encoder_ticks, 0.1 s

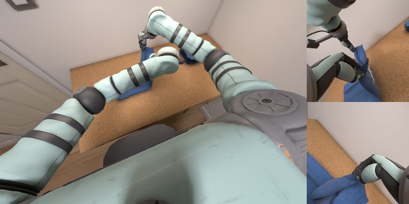R joints 56 43 -37 87 73 -85 59, 604 -184 983, -3 9 -100, 99 16 -2, 0, tips 11 42 100, 17 43 104, 3 49 106. L joints 73 -10 -61 74 52 -122 132, 453 -196 980, 18 -8 -98, -98 -14 -17, 0, tips 14 -36 103, 18 -49 105, 5 -47 105. Torso joints 290. Base. Camera 94 -27 1396, 38 -18 -91, -38 -92 3
2683,2540,1630,3040,2882,1076,2722,0,11,42,100,17,43,104,3,49,106,2882,1933,1351,2889,2644,657,3551,0,14,-36,103,18,-49,105,5,-47,105,290,0,0,2048

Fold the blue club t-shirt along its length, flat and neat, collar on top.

2684,2539,1629,3040,2881,1075,2724,0,14,49,97,17,34,100,4,42,102,2880,1935,1352,2893,2645,656,3551,0,18,-68,83,16,-23,91,4,-36,99,290,0,2,2048
